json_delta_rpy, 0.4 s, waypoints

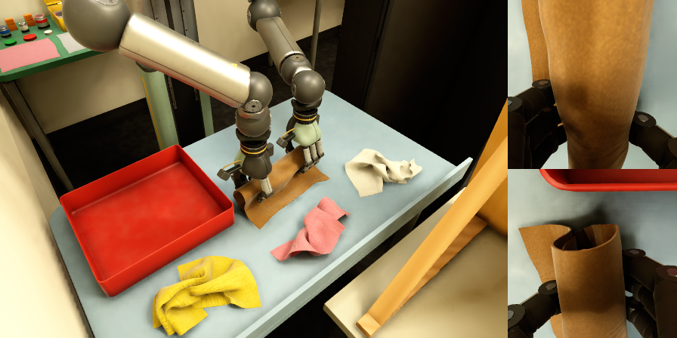R 495 -96 44, 0 0 -100, -100 -7 0, 30, tips 0 -22 144, 23 17 146, 0 26 146, -23 19 146. L 477 75 45, -1 0 -100, -100 -8 1, 34, tips 0 31 145, 23 -22 147, 0 -21 147, -23 -20 146. Base. Camera 974 -440 714, -58 41 -70, 60 80 -2

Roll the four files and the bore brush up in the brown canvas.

{"right": {"position": {"x": -14.9, "y": 0.4, "z": 27.3}, "rotation": {"roll": -0.2, "pitch": 4.9, "yaw": -0.9}, "grip": 0.23, "thumb": {"thumb_x": 0.0, "thumb_y": 1.3, "thumb_z": -0.4}, "index": {"index_x": 0.0, "index_y": -1.5, "index_z": -0.2}, "middle": {"middle_x": 0.0, "middle_y": -0.5, "middle_z": -0.1}, "ring": {"ring_x": 0.0, "ring_y": -0.1, "ring_z": -0.2}}, "left": {"position": {"x": -11.0, "y": -0.4, "z": 27.7}, "rotation": {"roll": -0.2, "pitch": 4.9, "yaw": -1.1}, "grip": 0.25, "thumb": {"thumb_x": 0.0, "thumb_y": -1.2, "thumb_z": -0.1}, "index": {"index_x": 0.0, "index_y": 2.8, "index_z": -1.1}, "middle": {"middle_x": 0.0, "middle_y": 1.1, "middle_z": -0.3}, "ring": {"ring_x": 0.0, "ring_y": 1.0, "ring_z": -0.2}}}
